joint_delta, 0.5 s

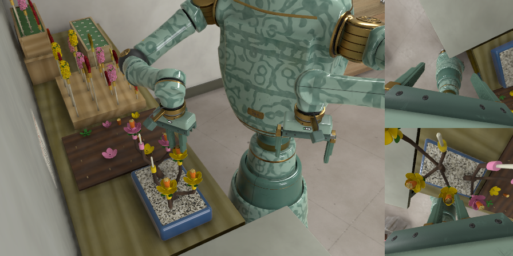R joints 67 27 -67 108 119 -134 116, 418 -99 221, -1 0 -100, 12 -99 0, 26. L joints 107 60 -108 143 -122 97 -103, 294 222 261, 0 0 -100, 41 -91 0, 110. Torso joints 388. Base. Camera 1011 473 949, -59 -51 -63, -62 79 -6

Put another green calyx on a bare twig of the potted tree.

R514670508679570521583526 L501501500500501500499500 B500500500
